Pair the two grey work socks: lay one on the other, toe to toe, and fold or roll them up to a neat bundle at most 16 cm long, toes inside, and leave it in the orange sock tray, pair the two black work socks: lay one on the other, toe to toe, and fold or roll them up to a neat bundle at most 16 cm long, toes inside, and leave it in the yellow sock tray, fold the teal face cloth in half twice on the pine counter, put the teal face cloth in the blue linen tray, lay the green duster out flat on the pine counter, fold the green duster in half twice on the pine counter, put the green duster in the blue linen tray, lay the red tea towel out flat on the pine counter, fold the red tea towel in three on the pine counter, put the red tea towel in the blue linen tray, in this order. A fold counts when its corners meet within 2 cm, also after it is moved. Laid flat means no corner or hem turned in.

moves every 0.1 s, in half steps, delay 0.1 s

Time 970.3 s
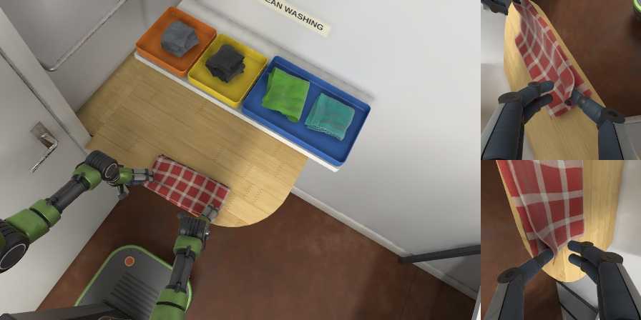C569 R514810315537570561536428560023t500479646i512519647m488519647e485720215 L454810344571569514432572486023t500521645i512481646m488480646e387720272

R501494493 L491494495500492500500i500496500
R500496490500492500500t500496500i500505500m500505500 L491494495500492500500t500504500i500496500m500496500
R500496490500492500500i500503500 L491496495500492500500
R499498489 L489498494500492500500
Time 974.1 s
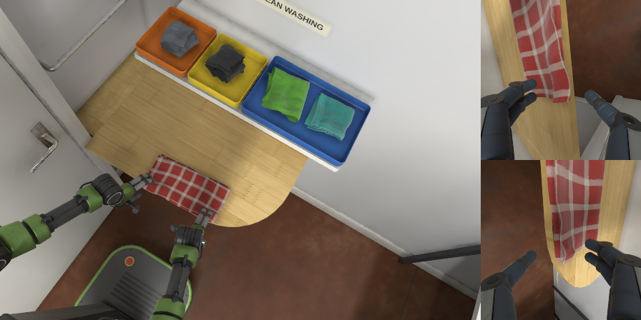C569 R507814308527573562529432567076t500453646i512546647m488546647e484720211 L451814338547573549449568447076t500547646i512454646m488454647e380720268

R492512509 L512514494499486502500
hold
R497502500
hold
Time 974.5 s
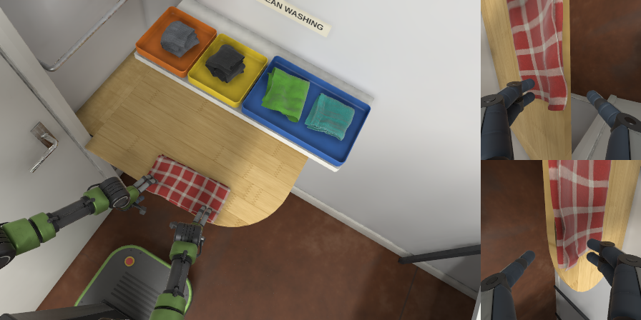C569 R506816310527574561529433568080t500451646i512548647m488548647e485720213 L453816337542574552452567443080t500549646i512452646m488452647e381720270

hold
hold
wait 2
L500500500
hold
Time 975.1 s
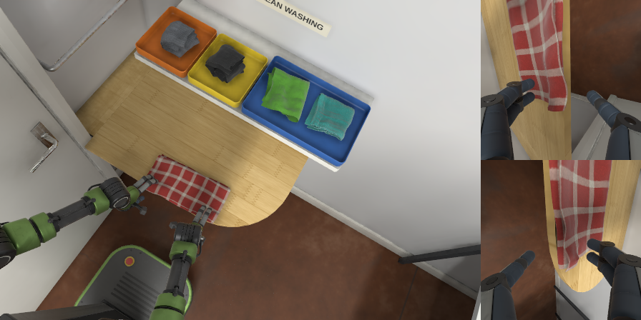C569 R506816310527574561529433568080t500451646i512548647m488548647e485720213 L453816337542574552453567443080t500549646i512452646m488452647e381720270

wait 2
R502510501 L502510501
R503522505 L502522504
R505534509 L503534505
R505540509 L503540505
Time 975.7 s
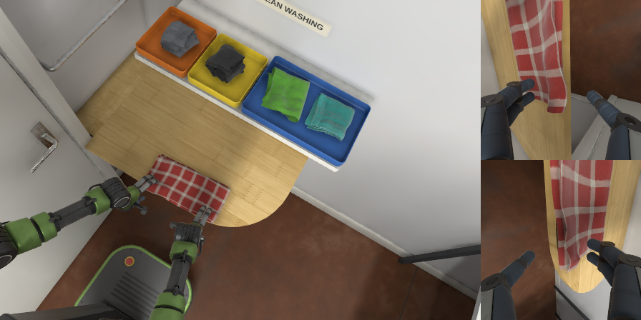C569 R506818310527574561529433568080t500451646i512548647m488548647e485720214 L454817337542574552453567443080t500549646i512452646m488452647e382720270

R504540508 L505540507
R503536505 L503536505
R502530501 L500530503
R500524500 L500524500
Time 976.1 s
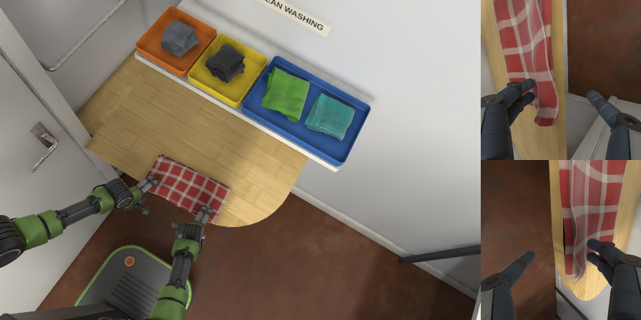C569 R507825312527574561529433568080t500451646i512548647m488548647e486721221 L454824339542574552453567443080t500549646i512452646m488452647e386721274

L498516499
R498508499
R498504496
R496502492m500499500 L500502497m500501500
